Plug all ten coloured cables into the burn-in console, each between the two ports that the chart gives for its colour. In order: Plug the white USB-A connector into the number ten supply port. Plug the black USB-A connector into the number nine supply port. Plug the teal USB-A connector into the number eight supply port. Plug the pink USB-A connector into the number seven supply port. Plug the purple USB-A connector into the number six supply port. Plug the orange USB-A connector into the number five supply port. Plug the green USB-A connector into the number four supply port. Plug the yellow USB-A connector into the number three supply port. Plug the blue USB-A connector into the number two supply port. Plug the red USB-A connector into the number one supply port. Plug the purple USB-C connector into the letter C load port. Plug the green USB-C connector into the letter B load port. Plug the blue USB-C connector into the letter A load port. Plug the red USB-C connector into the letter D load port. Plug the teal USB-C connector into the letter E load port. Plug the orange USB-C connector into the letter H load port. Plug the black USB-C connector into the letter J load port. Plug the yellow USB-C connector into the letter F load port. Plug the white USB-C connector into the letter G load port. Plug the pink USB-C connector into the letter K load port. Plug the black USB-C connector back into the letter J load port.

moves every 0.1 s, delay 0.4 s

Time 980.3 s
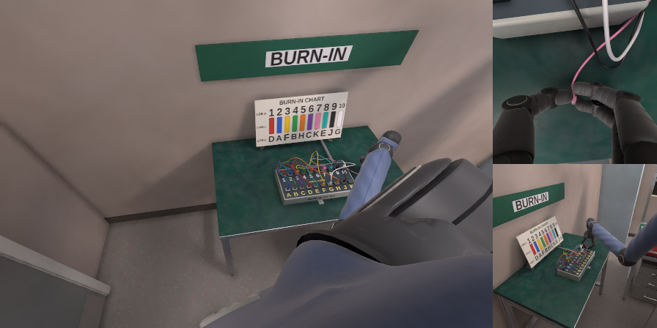C550 R657732425500600502502498600000t500486659i515505659m485512660e580676316 E465550

hold
Rt500506497i500496498m500494497
R499499499
hold
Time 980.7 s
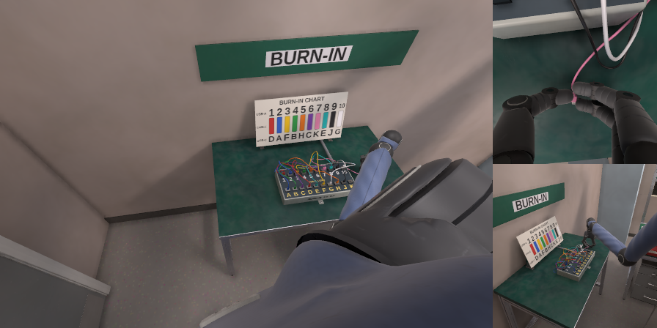C550 R657732425500600502502498600000t500486659i515505660m485512661e580676317 E465550

hold
Rt500506496m500493497
Ri500496498
R500496498t500507496
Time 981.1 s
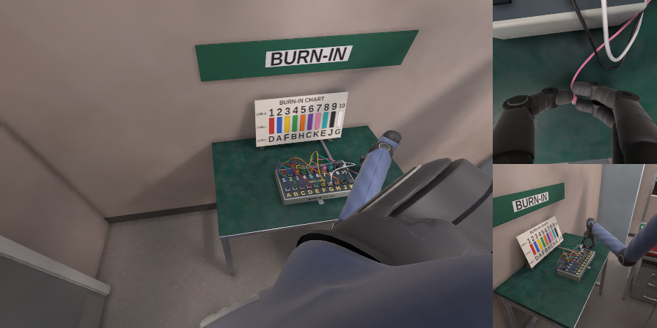C550 R657732425500600502502498600000t500486659i515504659m485512661e580676317 E465550

R500494497
R500490494500500499500
R500484491500502498500
R500478488502507494500i500495497m500492496
R499474486506514488500t500508495
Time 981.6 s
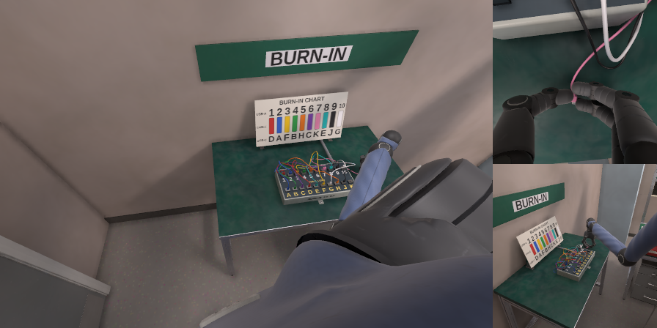C550 R657732425500600502502498600000t500486659i515504660m485512661e580676316 E465550

R497475485509519484500
R496480486511520483500
R496485488513520483500
R496488489517519484500
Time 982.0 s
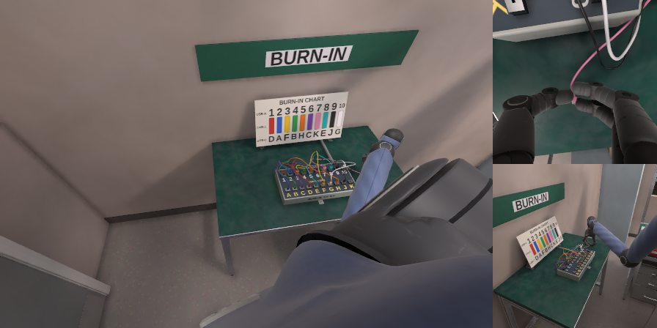C550 R657725421508600504509495599000t500486659i515504660m485512661e582679306 E465550

R495488490520518484500
R494489489523517486500
R494489488527515487500
R492490487532513489500e500501455
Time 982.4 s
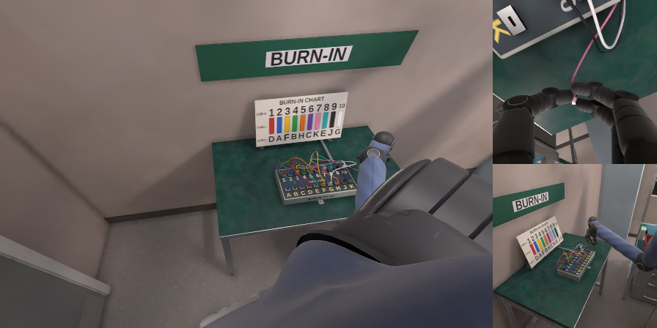C550 R656717417535592515534473590000t500486659i515504660m485512661e596680283 E465550

R491490487535510492500e477509450
R491492487536505497500e460514443
R491492488535501501500e458511440
R491493488535497506500e469503440
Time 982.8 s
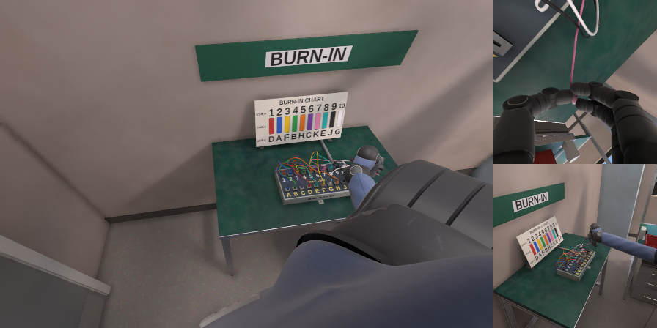C550 R654712414558574534543436564000t500487659i515503660m485512661e607676264 E465550

R490494490535493512500e485493442
R490497490532489517500
R490497491527485522500
R489498492522483526500
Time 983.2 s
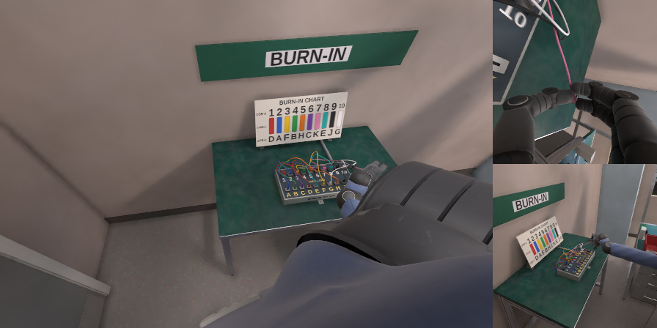C550 R651708410563549561546414521000t500487659i515503659m485512661e593680240 E465550

R489499493518483529500
R488500493512483532500
R488499495507483534500
R487500497503484534500
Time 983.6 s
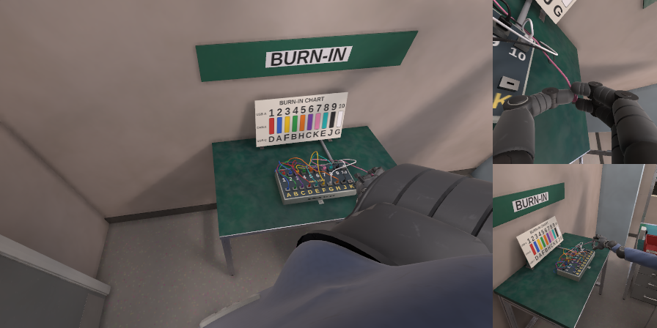C550 R646706408541531586568427495000t500487659i515503659m485512661e595673222 E465550

R486502498499485534500e540483511
R483504501497487528500e532488515
R480508505497491518500
R479511507498496508500
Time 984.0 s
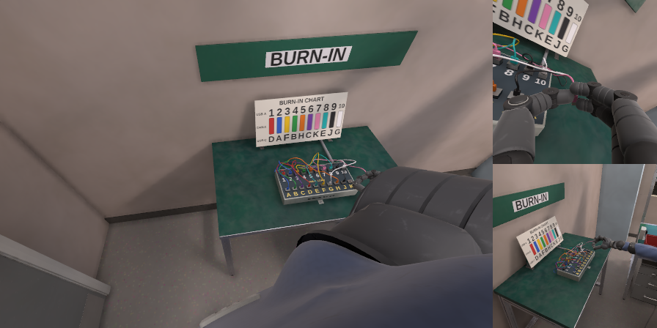C550 R640706406507528596594466503000t500488659i515501658m485513662e606666218 E465550

R483511507
R489510504499499500500
R495507502
R498504501
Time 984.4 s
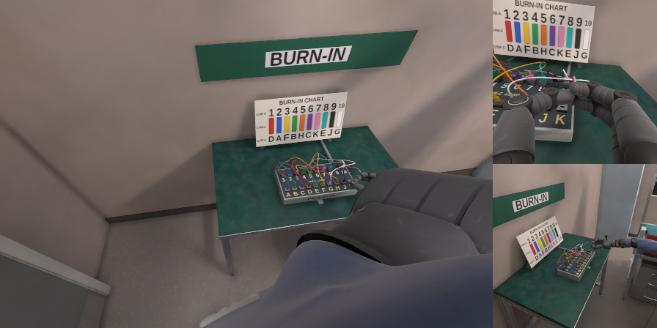C550 R631709407483529594598500518000t500488658i515501658m485513662e612665222 E465550

hold
hold
hold
hold
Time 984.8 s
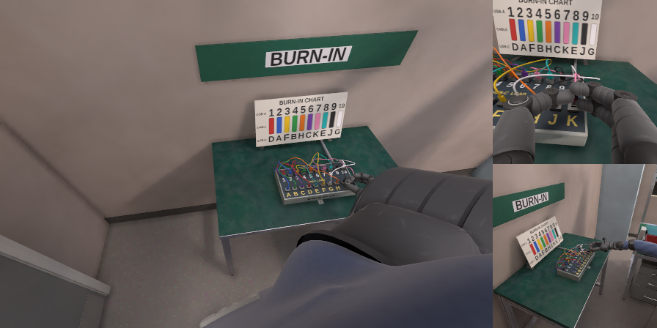C550 R628713409482529594598501518000t500488658i515501658m485513662e611666224 E465550

hold
R498499501
hold
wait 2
R499500500503501499500
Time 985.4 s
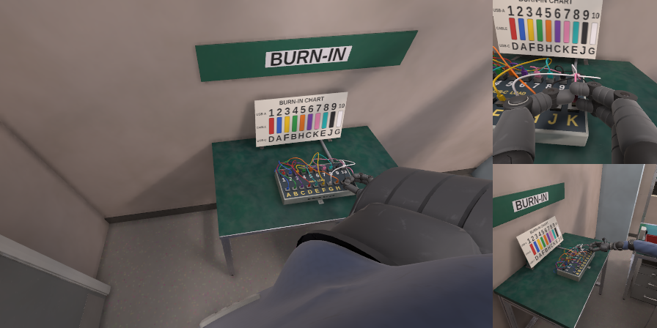C550 R627714409482530594598501519000t500488658i515501658m485513662e611666224 E465550

R498501499506502497500
R498502497510502496500
R498502496513503495500
R498502497514503494500
R497503497513503495500
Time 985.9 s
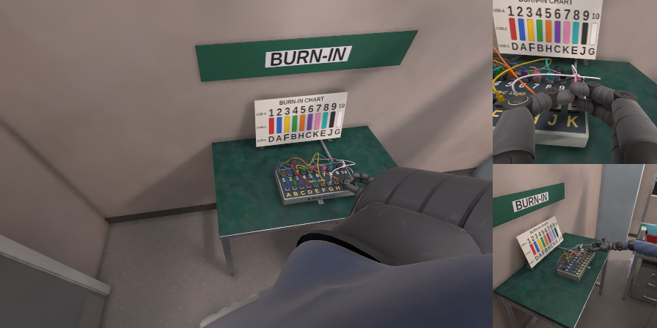C550 R627714409483527595598499518000t500488658i515501658m485513662e608667223 E465550

R498502498510502496500
R499502498506502497500
hold
hold
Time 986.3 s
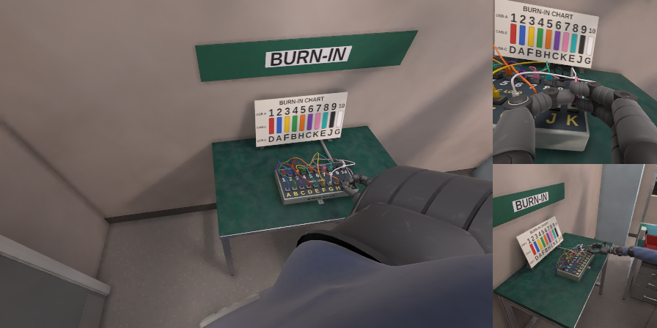C550 R627715408488511599598489513000t500488658i515501658m485513662e599672223 E465550

hold
R499499500
R499499501501501500500
R499500502501502500500
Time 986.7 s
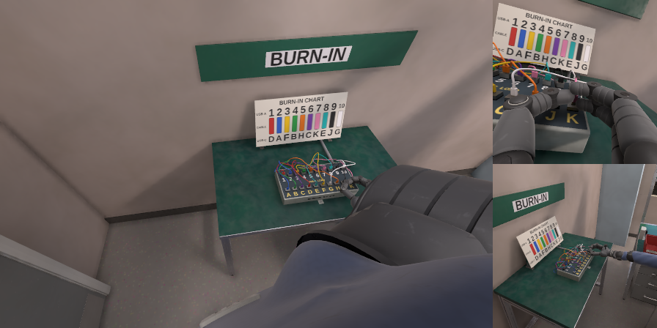C550 R627715407490504599598485510000t500488658i515501658m485513662e597673223 E465550

R499500502
hold
R499499501
R499500501
R499500501
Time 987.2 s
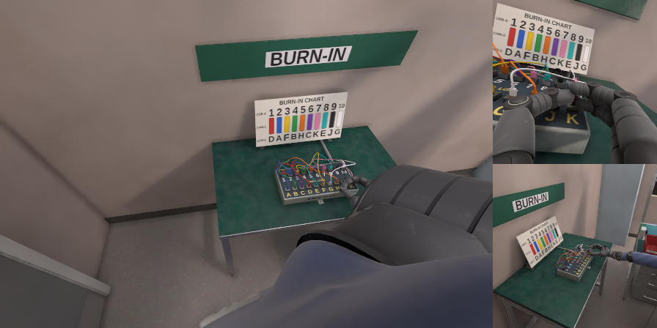C550 R627716408492503600598485508000t500488658i515501658m485513662e595674224 E465550

R499499500
hold
hold
hold
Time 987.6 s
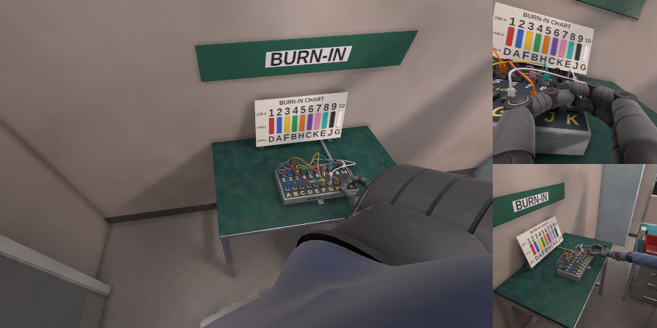C550 R627716408492503600598485508000t500488658i515501658m485513662e595674224 E465550

hold
hold
hold
R499499499500501499500
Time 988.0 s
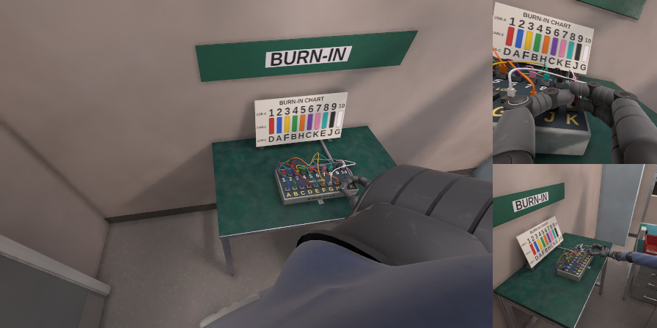C550 R627716408492503600598485508000t500488658i515501658m485513662e595674224 E465550

R498499499500502498500
R498499499499502497500
R498499499499501497500
hold
R498499500500501499500
R498499500499501499500
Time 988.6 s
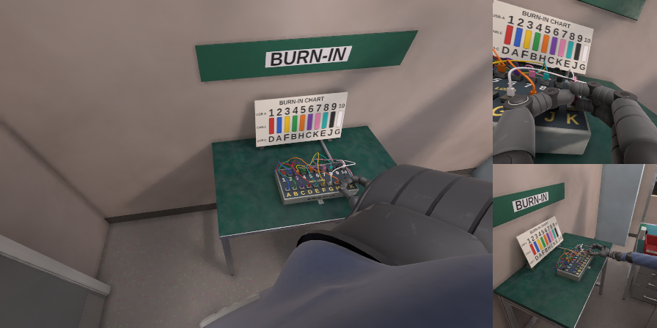C550 R627716408494503600598483507000t500488658i515501658m485513662e594674224 E465550

R498499500498500499500
R499499501497500500500
hold
hold
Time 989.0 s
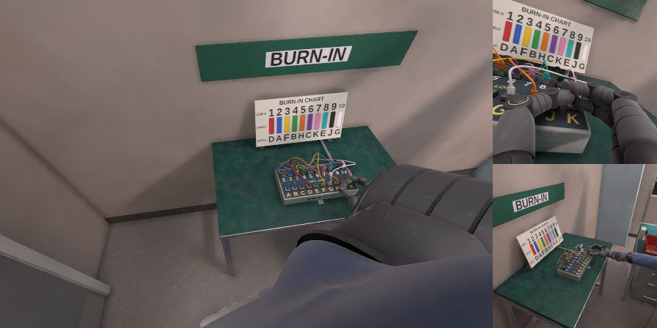C550 R627716408495505600598480506000t500488658i515501658m485513662e593674223 E465550

hold
hold
hold
hold
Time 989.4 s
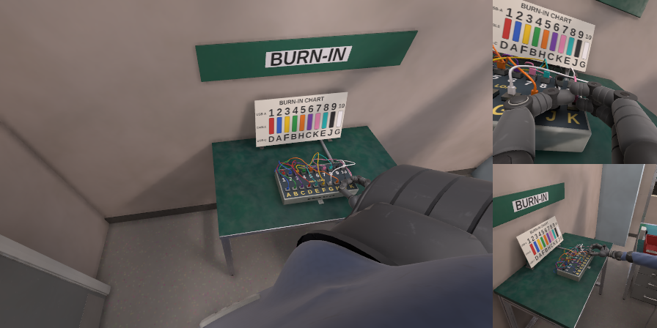C550 R627716408495507600598481506000t500488658i515501658m485513662e594674223 E465550

R499499500500501500500
R499500499502501501500
R499500499502502502500
hold
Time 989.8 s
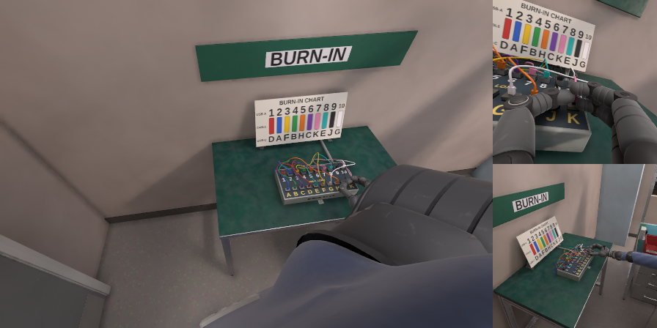C550 R627716408495507600598481506000t500488658i515501658m485513662e594674223 E465550

R499499500500502501500
R499499500500502500500
hold
R499500500500500500500
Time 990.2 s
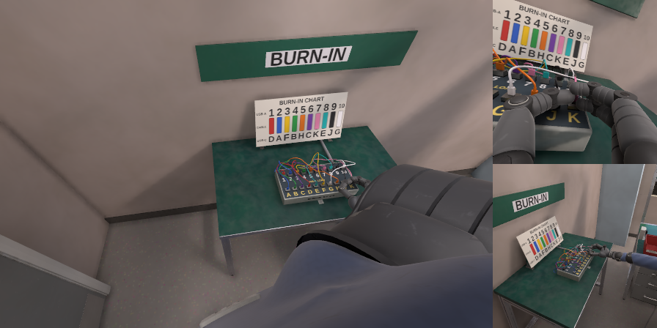C550 R627716408497506600598482504000t500488658i515501658m485513662e592675223 E465550

hold
hold
R499499500500499500500
R500499500499498500500t500506498i500499500
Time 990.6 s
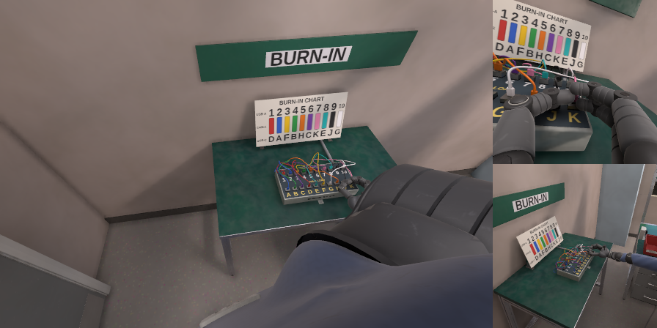C550 R627716408498506600598483503000t500488658i515501658m485513662e590675223 E465550

R500500500498496499500t500505498
R500499500498495499500
R499498501498495498500m500491495
R499499501497496498500
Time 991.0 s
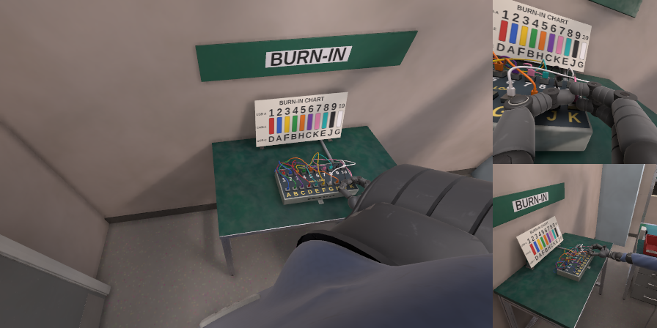C550 R627716408497506600598483504000t500488658i515501658m485513662e592675223 E465550

R499499500497497498500
R499499500497497498500
hold
hold
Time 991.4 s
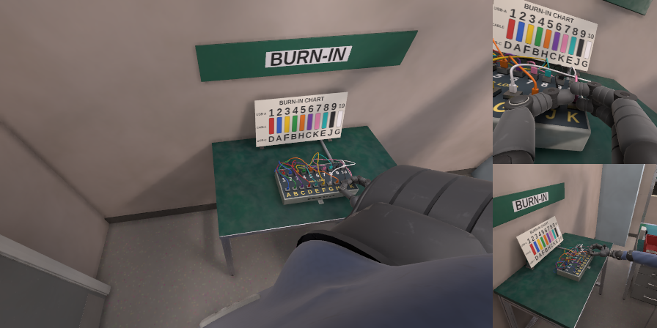C550 R627717408491510599598481511000t500488659i515501658m485513662e598672223 E465550

R499499500
R499499500499500499500
R499499500499499498500
R499499500498499498500
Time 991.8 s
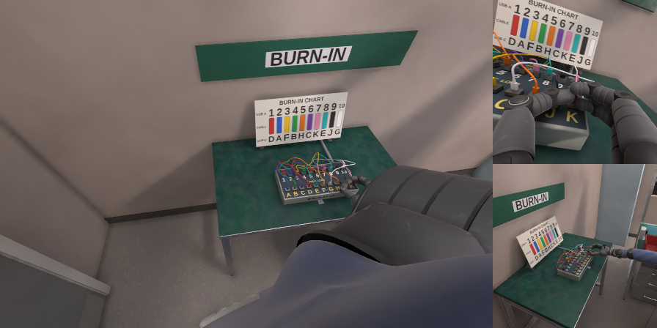C550 R627717408488512599597480514000t500488659i515501658m485513662e601671223 E465550

R499500501497499498500
R498500501497499497500
R498500500497498498500
R499500500497499499500
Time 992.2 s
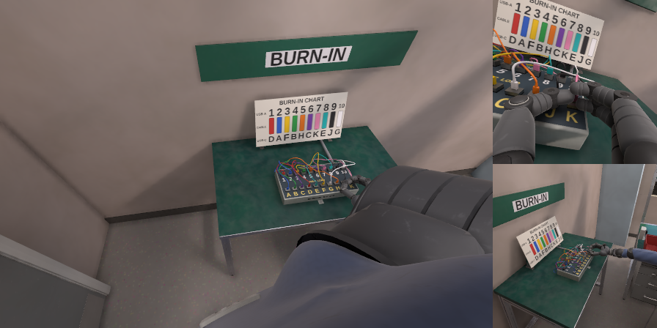C550 R627717408488514598596478515000t500488659i515501658m485513662e603670223 E465550

R499500500498499499500
hold
R498500500
hold
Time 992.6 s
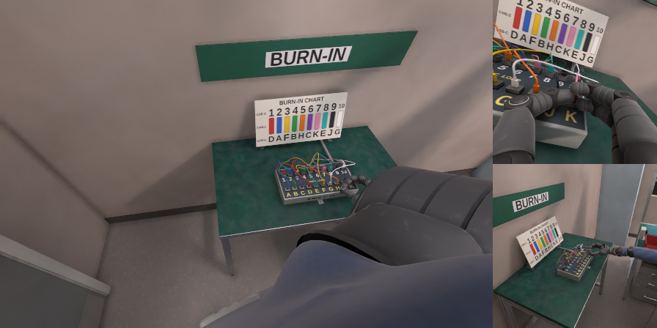C550 R627717408486519597595476518000t500488659i515501658m485513662e606668223 E465550

Rm500492496
R499499500t500501498i500505501m500496497
Rt500496499i500511501m500501497
Rt500494501i500515502m500504498
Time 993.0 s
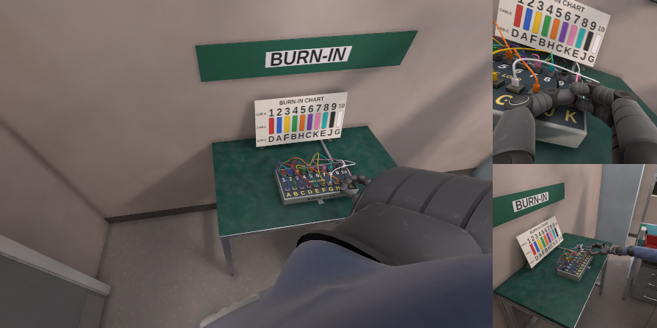C550 R626717408486520597595475519000t500488659i515501658m485513662e607668223 E465550

Rt500494501i500514502m500505499
Ri500510501m500504499
Rt500497500i500507500
Rt500497500m500500499
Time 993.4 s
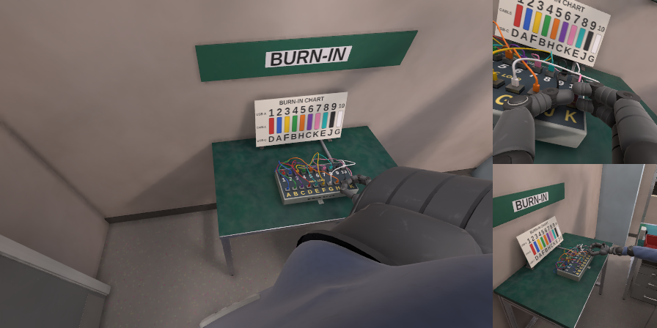C550 R626717408486520597595476519004t500485658i515510659m485514660e607668223 E465550

Ri500499500m500499500
R499499500t500498501m500499501
Ri500497500
hold
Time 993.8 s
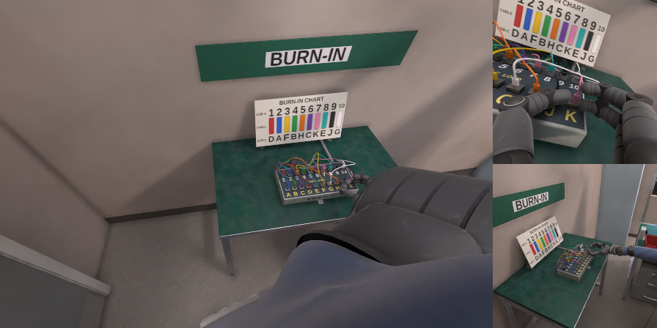C550 R626717408486520597595476519015t500482658i515520660m485518659e607668223 E465550

R499498501
R499497501500501501500
R499494502498502502500t500499502
R498491504496504504500
R498489505494506507500
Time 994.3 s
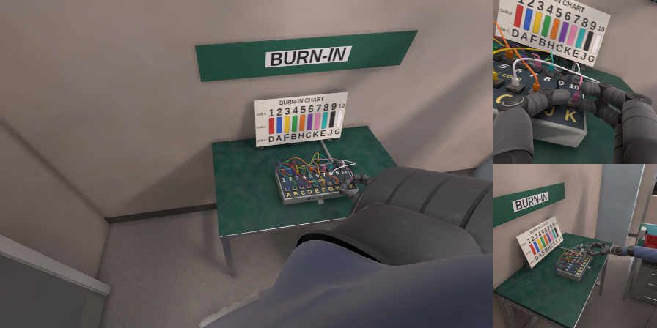C550 R627717408486520597595476519014t500481658i515517660m485517660e607668223 E465550

R497489505493507508500t500500501
R497489504493506507500
R495490504495504506500
R495494502t500501499
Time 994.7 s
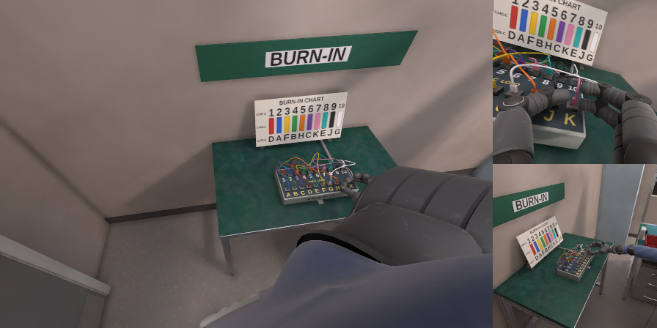C550 R626715409489524596597483515014t500480660i515517660m485517660e605669222 E465550

R497497500499501501500
R498498500
hold
hold
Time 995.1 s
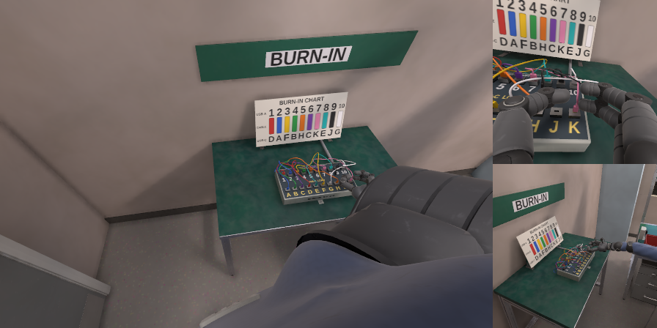C550 R626711411493531595599492510014t500481660i515517660m485517660e603670223 E465550

hold
hold
hold
hold
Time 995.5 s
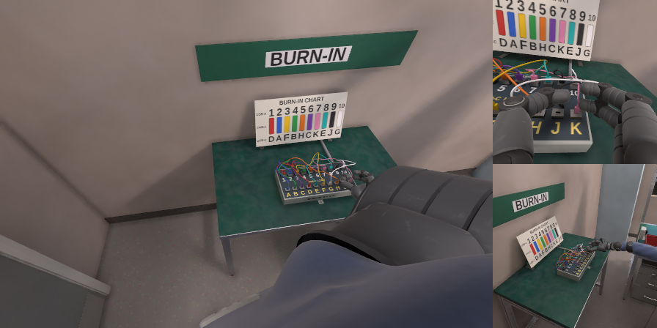C550 R625711411493531595599492509013t500481659i515517660m485517660e603670223 E465550

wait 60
R499499499
R499500498
R498501498
R498502499
R498502500
